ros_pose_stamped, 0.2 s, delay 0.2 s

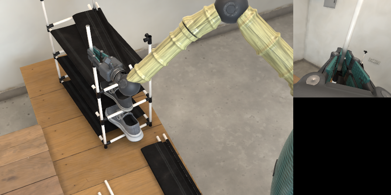R 1007 -201 677, 89 -45 3, -45 -89 0, 13. Camera 288 924 1872, 26 -61 -75, -93 -37 -2
pose: {position: {x: 1.0072, y: -0.2009, z: 0.6772}, orientation: {x: 0.679, y: -0.163, z: 0.697, w: 0.165}}
gripper: {position: 0.0131}

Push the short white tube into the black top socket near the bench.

pose: {position: {x: 1.0063, y: -0.1991, z: 0.6811}, orientation: {x: 0.681, y: -0.153, z: 0.698, w: 0.157}}
gripper: {position: 0.0000}
